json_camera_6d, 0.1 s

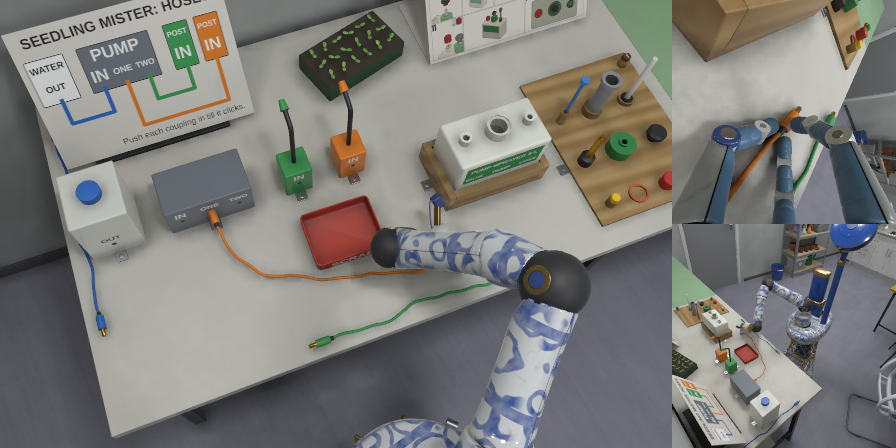R 276 46 1322, 71 2 70, 60 50 -63, 16, tips 0 -16 147, 14 8 147, -14 8 147. Base. Camera 1242, 2 -40 -91
{"arm": {"position": [0.276, 0.046, 1.322], "rotation": [0.358, -0.868, -0.344, 0.602, 0.496, -0.625], "gripper": 0.016, "thumb": [0.000, -0.016, 0.147], "index": [0.014, 0.008, 0.147], "middle": [-0.014, 0.008, 0.147]}, "base": [0.000, 0.000, 0.000]}

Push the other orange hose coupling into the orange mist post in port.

{"arm": {"position": [0.277, 0.047, 1.324], "rotation": [0.353, -0.870, -0.343, 0.600, 0.492, -0.631], "gripper": 0.007, "thumb": [0.000, -0.011, 0.147], "index": [0.009, 0.005, 0.147], "middle": [-0.009, 0.005, 0.146]}, "base": [0.000, 0.000, 0.000]}
